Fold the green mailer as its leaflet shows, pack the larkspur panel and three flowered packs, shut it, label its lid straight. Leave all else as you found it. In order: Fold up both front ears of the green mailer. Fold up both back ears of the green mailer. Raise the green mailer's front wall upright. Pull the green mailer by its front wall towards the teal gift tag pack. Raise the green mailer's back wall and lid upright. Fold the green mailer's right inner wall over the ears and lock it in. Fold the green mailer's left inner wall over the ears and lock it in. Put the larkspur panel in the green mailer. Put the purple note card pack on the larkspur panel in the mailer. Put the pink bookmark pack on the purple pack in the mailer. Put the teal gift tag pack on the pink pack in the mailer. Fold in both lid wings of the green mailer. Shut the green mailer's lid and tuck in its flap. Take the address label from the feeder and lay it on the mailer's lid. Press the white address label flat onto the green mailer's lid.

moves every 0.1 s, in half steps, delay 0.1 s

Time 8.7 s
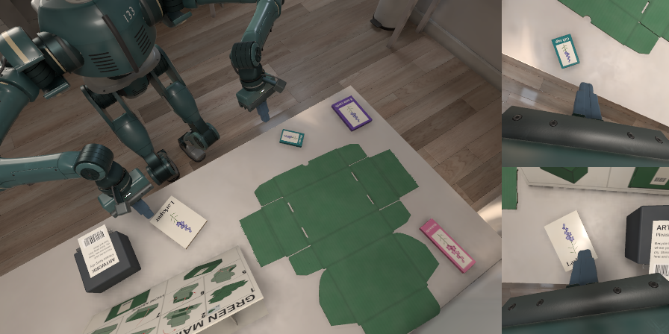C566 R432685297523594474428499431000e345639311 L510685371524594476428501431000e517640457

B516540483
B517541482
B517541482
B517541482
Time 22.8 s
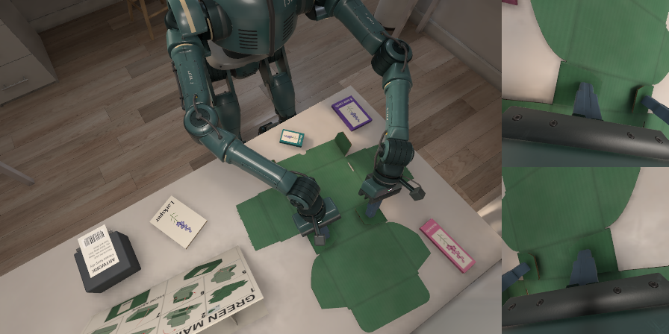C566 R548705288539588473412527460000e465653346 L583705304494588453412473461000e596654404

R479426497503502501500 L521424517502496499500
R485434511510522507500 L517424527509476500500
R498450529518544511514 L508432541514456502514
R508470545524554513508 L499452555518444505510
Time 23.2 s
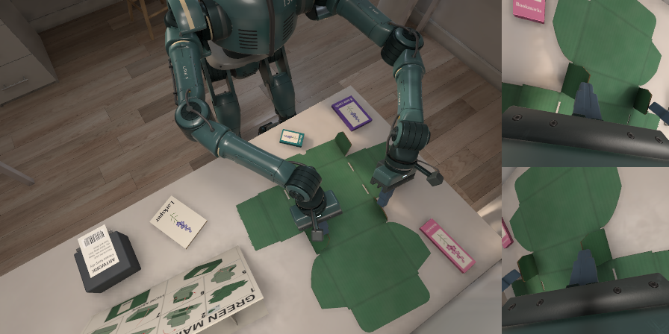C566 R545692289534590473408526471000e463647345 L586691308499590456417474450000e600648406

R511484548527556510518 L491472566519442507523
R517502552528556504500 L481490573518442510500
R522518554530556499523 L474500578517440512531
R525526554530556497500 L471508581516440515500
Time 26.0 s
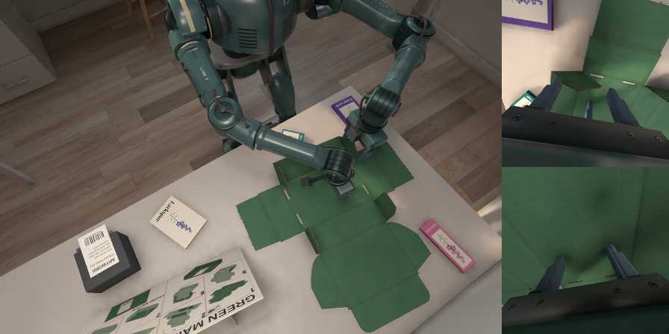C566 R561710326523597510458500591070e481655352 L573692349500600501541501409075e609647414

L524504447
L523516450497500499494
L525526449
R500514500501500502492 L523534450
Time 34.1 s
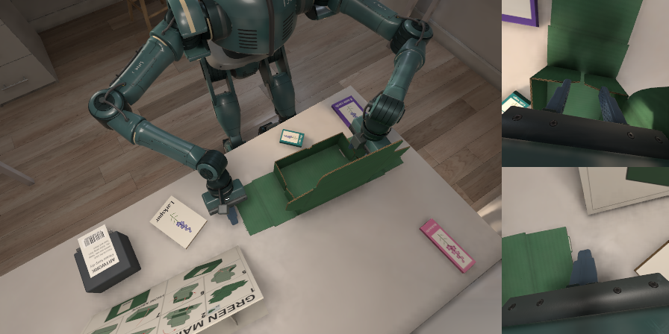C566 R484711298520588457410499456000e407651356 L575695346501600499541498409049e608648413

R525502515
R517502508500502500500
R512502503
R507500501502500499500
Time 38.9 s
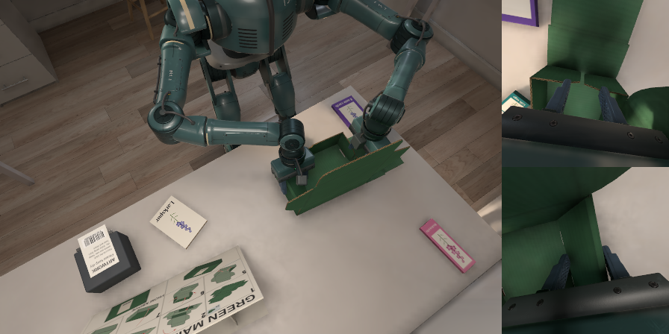C566 R527705323513595471410500456047e444650344 L575695346501600499541498409049e608648413

R483514488481500491500e466500503
R483506488483500492479
R487502491487500495500
R489504490
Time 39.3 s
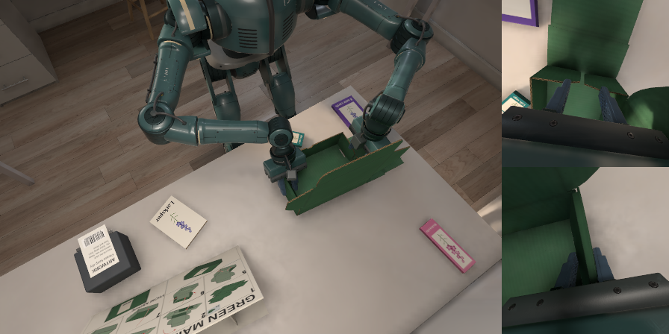C566 R524707322519590461410500456026e439650344 L575695346501600499541498409049e608648413

R492506493495500503494
R493506494497502503490
R495508494498502505491
R498510496500500504494
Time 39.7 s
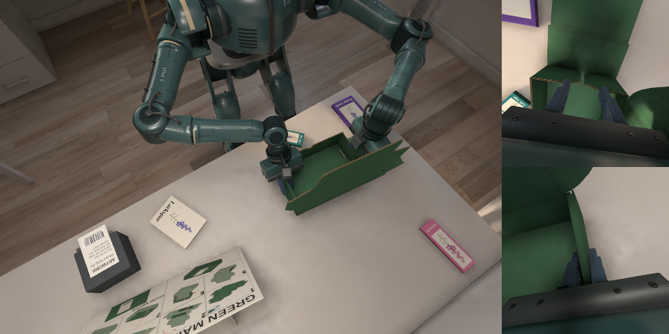C566 R523706321521588457410501456012e436650345 L575695346501600499541498409049e608648413

R500510496500500504495
R501510497501500502495
hold
hold
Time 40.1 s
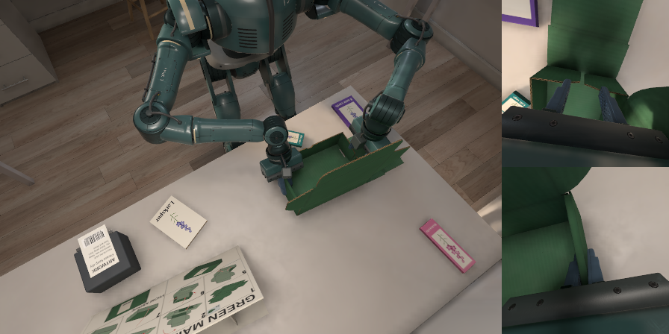C566 R523706321520588457410500457009e437650345 L575695346501600499541498409049e608648413

hold
R501518497
R501528497
R501534497
R501540497501500502507
R501544497
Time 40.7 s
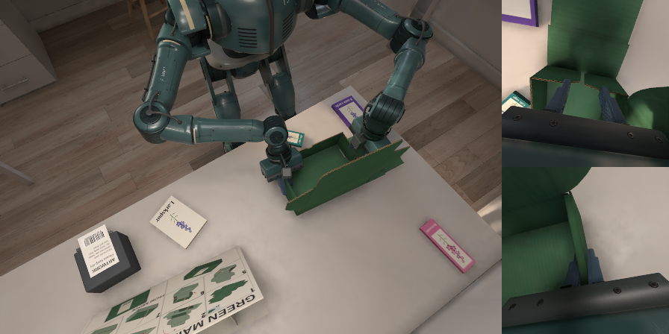C566 R523707321520588457410499456010e437651345 L575695346501600498541498409049e608648413

R501540497503500501514
R501538497
R502532495497500499481
R501524493
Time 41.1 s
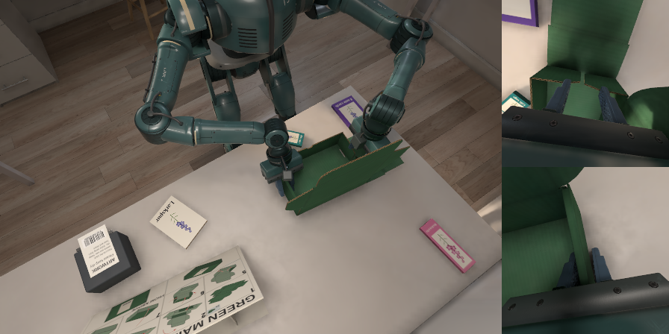C566 R523708321519590460410500456024e437651345 L575695346501600498541498409049e608648413

R501516493
R500514491
hold
R504514494492500497500
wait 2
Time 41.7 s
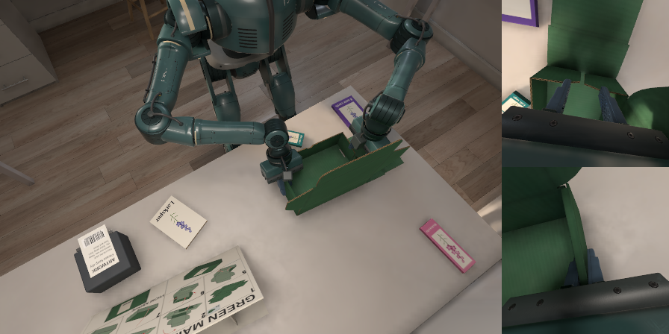C566 R522708321519590460410499456009e437651345 L575695346501600499541498409049e608648413

hold
L503492505502502499500
L503462512502506499493
L512454516497522495500
L524470518494540492488
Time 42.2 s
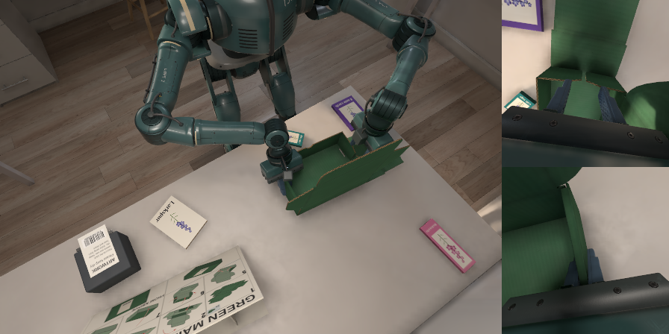C566 R523708321519590460410499456009e437651345 L575690348502600499538498407043e608646413

L533490520492554488500
L535498519492560488493
L538502520491562486500
L540504519490562487493
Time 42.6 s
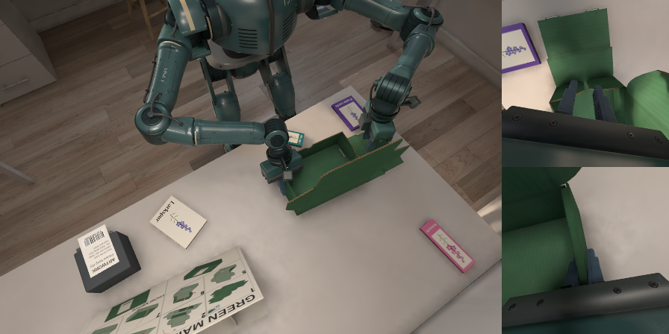C566 R523708321519590460410499456009e437651345 L582687352508599491499491400028e614644420

L542508520491562486500
L547516520492562484493
L558528520491560480500
L568540519490558478495
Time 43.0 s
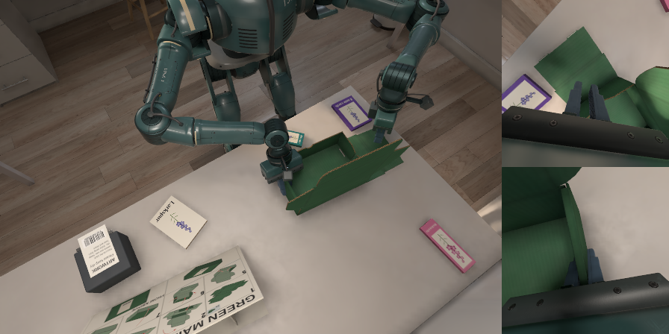C566 R523708321519590460410499456009e437651345 L593690357514596477449487415014e623645434

L578552517491558476500
L585560518490558474492e524512577
L590566518489556472500
L585562518489552472500
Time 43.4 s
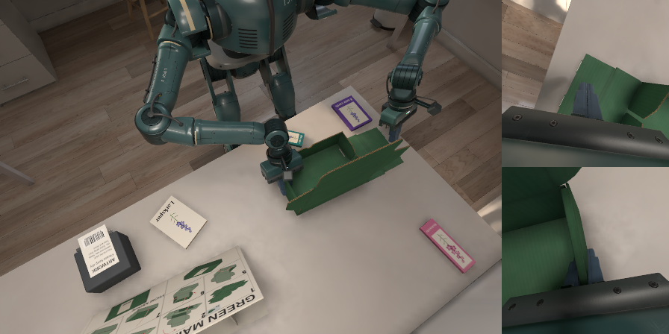C566 R523708321519590460410499456009e437651345 L610701361519591463417495444000e628648451

L553542511493534481500
hold
L501502497
hold
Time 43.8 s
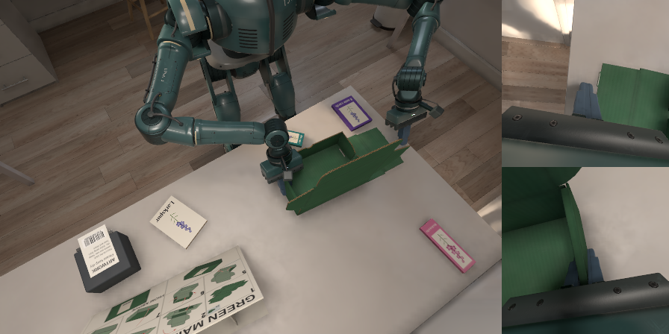C566 R523708321519590460410499456009e437651345 L617707363521588458409501458000e629650457

hold
hold
L501502497
L500504496
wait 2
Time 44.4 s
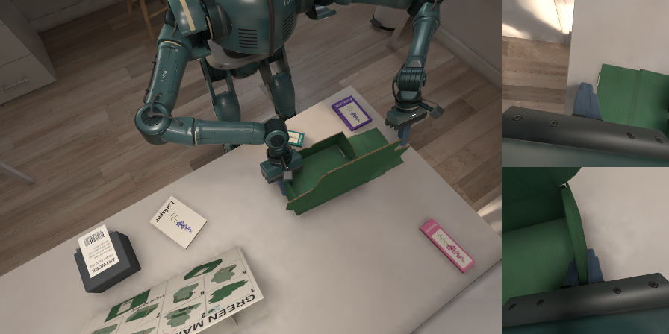C566 R523708321519590460410499456009e437651345 L617707363521588458410501457000e629650456

hold
R502512495497502488500 L494512501
R502510495499502483500 L485522500
R503510497498502486500 L476520496
R503510497 L475506489
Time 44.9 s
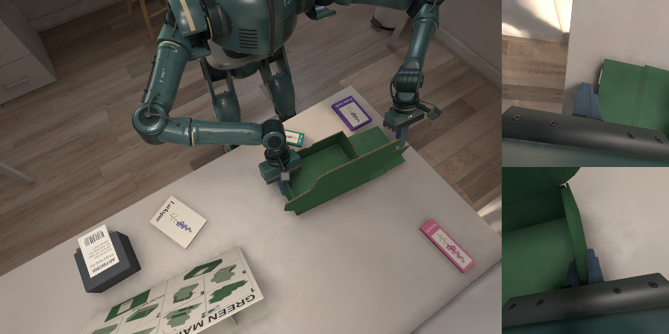C566 R522708321523590462410504456009e435652345 L616709363521588458410501457000e629651456

L477482489
L480458490
R504510498495500498500 L472446487
R505512497493500499500 L464444484
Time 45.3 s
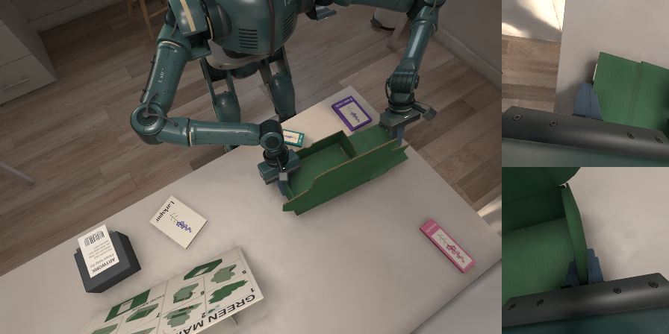C566 R522708321523589462410505456009e435652345 L612704361522588458410501456000e628649452

R505512497494500501500 L455438479
R505512497494500501500 L444434475e491472456
R504512498493500499500 L432434467
R504510498493500499500 L424438464500500500520
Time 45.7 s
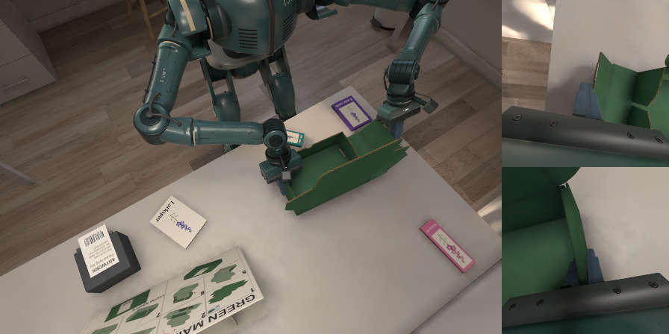C566 R522708321520590460410500456009e436651345 L604693357521588458410501457000e627646447

L424452464
R504512498495500498500 L431466466500500500538
L437480469
L443492471501500502540
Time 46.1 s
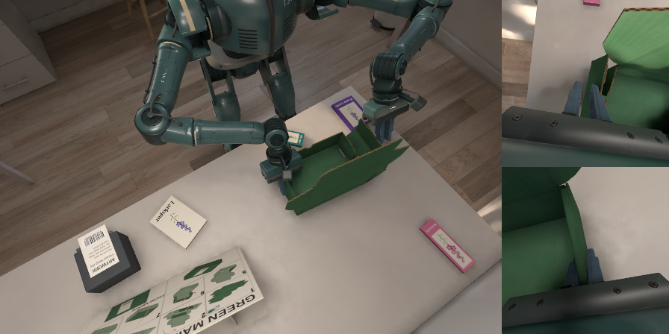C566 R522708321519589460410499456009e437651345 L587681350521588458410501457025e621641430

L449508475507500506500
L454522477514502507540
L465538481517502508500
L475550489517500508524
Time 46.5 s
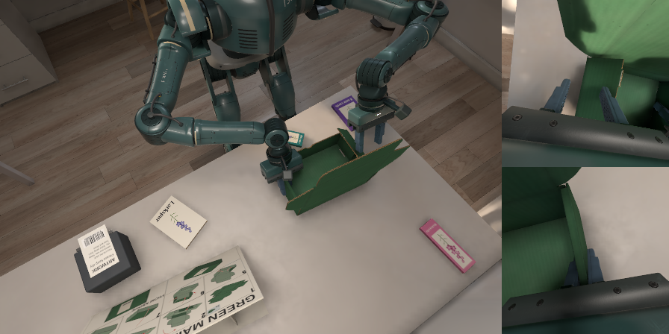C566 R523708321519590460410499456009e437651345 L577683345518591463410500457061e614642421

L482564499519500509500
L481570507519500507510e485524483
L479560503514500507500e486520484
L479542497509500505486e486512484
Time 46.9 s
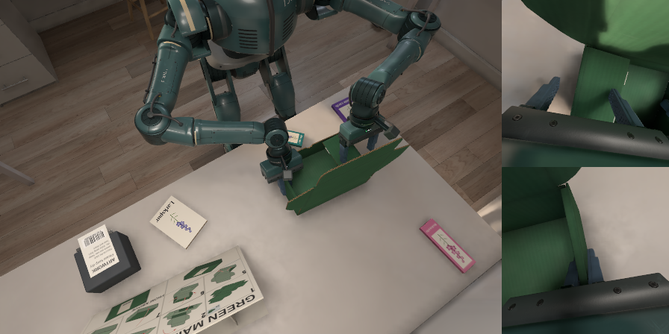C566 R523708321519589460410499455009e437651345 L573694344513596474410501457084e612645417

L486534493505500502500
L497534497502500499480
L508534503494500496500
L516532506486500493483
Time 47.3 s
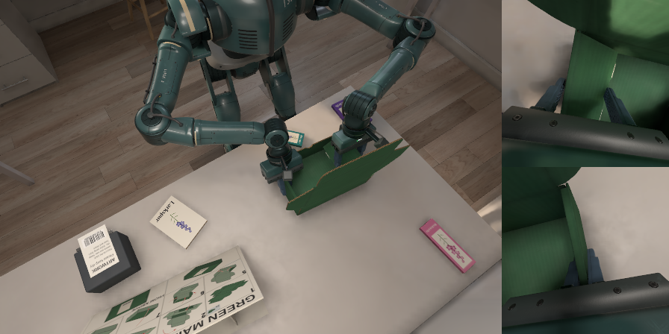C566 R523708321519590460410499455009e437651345 L570702344512597477410501457061e610649416

L520526506482500490500
L520518506480500490479
L520512506481500491500
L519506507483500492479
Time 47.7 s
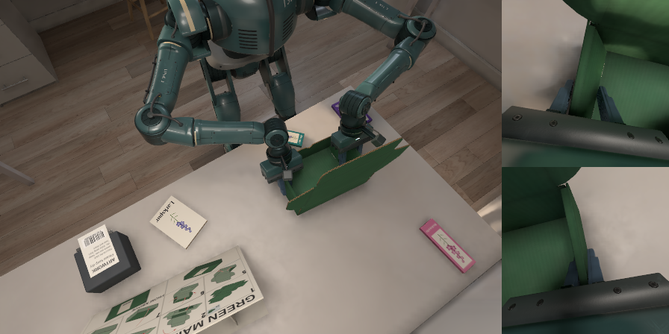C566 R523708321519589460411499455009e437651345 L573707346517592464410500457033e614651421

L515504504490500493500
L515506504495500494500
R500512496 L510508502
hold
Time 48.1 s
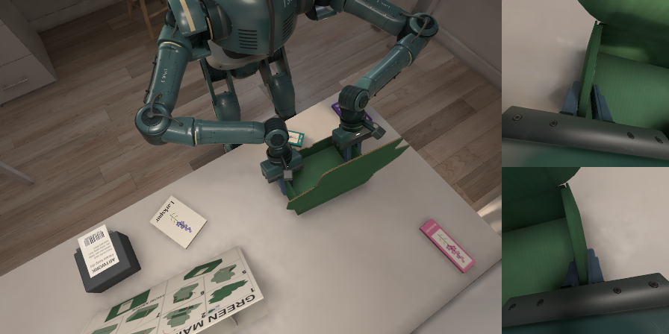C566 R523708321520590460410500455009e437651345 L575706346519588457409498458019e616652424

L507508501503498497491
L507508501503498497491
L504510500503500497493
L504508500503500497493
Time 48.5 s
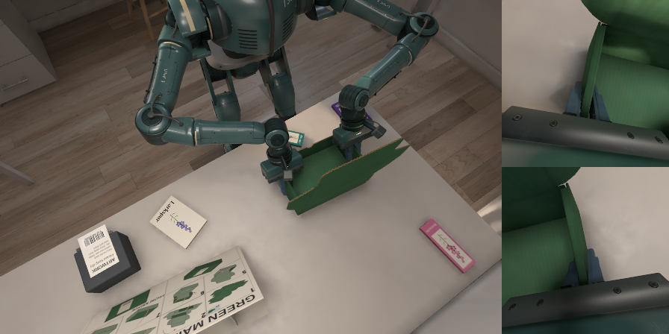C566 R523708321519590460410500455009e437651345 L575706347519588457410499457014e616652424

L502508499501500497495
L501508497501500497495
hold
hold
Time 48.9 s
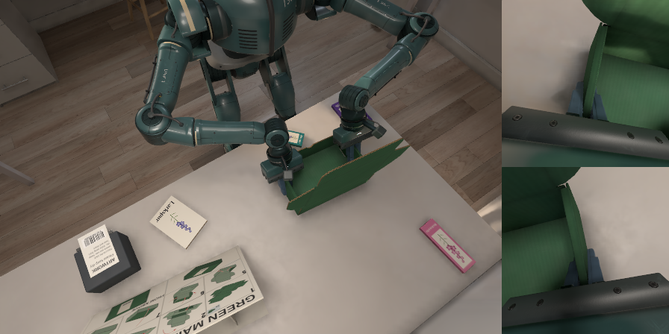C566 R523708321519590460410500456009e437651345 L576706347520588458410500457009e616652424

L499518498
R500512496 L499526498
R500518496 L499534498
R500524496492502497507 L499540498499500498507
R500526496 L499542498
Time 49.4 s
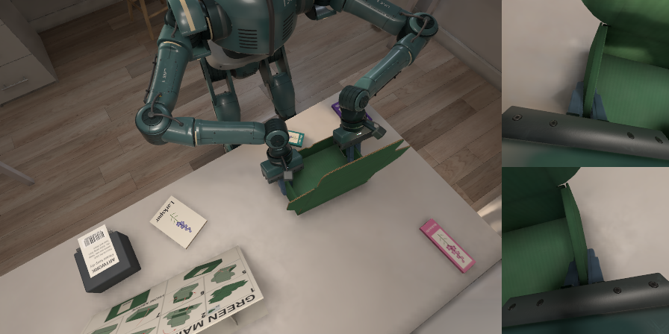C566 R523708321519590461410500456009e438652345 L576707347520589458410500457009e616652423

R500528496492502497514 L499542498500500500514
L499542498
R500530496492502497492 L501536497497500497491
hold
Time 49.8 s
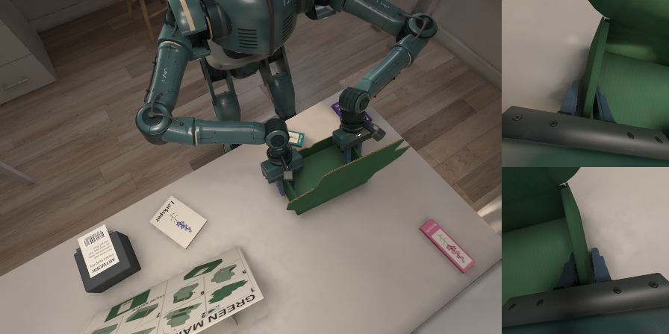C566 R523708321519590461410500456023e438652345 L575708347519590460410500457024e616653423

hold
hold
hold
hold
